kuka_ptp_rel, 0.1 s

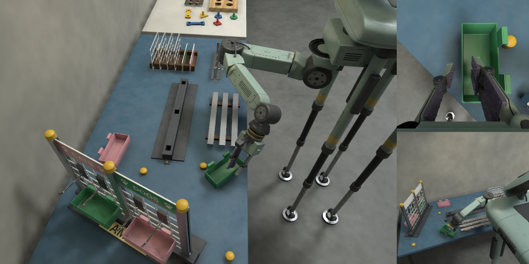R joints 13 94 -90 132 -116 79 78, 529 371 58, 35 35 -87, 70 -71 0, 30. Torso joints 584. Base. Camera 598 973 931, 8 -66 -75, -99 -12 0

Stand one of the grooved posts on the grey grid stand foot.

PTP_REL {A1 2.15, A2 -0.24, A3 2.50, A4 0.98, A5 2.48, A6 0.52, A7 1.83}
GRIP(38.0)
